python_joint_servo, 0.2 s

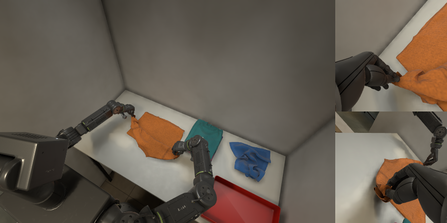R joints 55 33 -70 61 107 -70 -88, 530 -145 80, -2 7 -100, -20 98 7, 0, tips 13 38 102, 19 48 105, 3 49 106, -11 43 102, -23 45 92. L joints 36 30 -31 68 38 -51 4, 639 270 74, 3 -1 -100, -98 17 -3, 0, tips 11 -44 103, 20 -36 103, 3 -47 108, -10 -38 102, -23 -40 92. Torso joints 821. Base. Camera 101 -329 1069, 54 31 -78, 49 -87 -1
right.servo_j([0.959, 0.568, -1.220, 1.073, 1.867, -1.217, -1.533])
right.gripper.move(0.000)
right.move_thumb(0.013, 0.038, 0.102)
right.move_index(0.019, 0.048, 0.105)
right.move_middle(0.003, 0.049, 0.106)
right.move_ring(-0.011, 0.043, 0.102)
right.move_little(-0.023, 0.045, 0.092)
left.servo_j([0.621, 0.517, -0.545, 1.180, 0.656, -0.890, 0.074])
left.gripper.move(0.000)
left.move_thumb(0.011, -0.044, 0.103)
left.move_index(0.020, -0.036, 0.103)
left.move_middle(0.003, -0.047, 0.108)
left.move_ring(-0.010, -0.038, 0.102)
left.move_little(-0.023, -0.040, 0.092)
torso.move(0.821)
base.move(0.000, 0.000, 0.000)

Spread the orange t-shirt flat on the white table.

right.servo_j([0.960, 0.567, -1.220, 1.073, 1.866, -1.217, -1.533])
right.move_thumb(0.015, 0.052, 0.095)
right.move_index(0.017, 0.037, 0.101)
right.move_middle(0.003, 0.042, 0.102)
left.servo_j([0.621, 0.514, -0.546, 1.174, 0.654, -0.885, 0.073])
left.move_thumb(0.015, -0.061, 0.094)
left.move_index(0.017, -0.030, 0.100)
left.move_middle(0.004, -0.036, 0.102)
left.move_ring(-0.010, -0.039, 0.102)
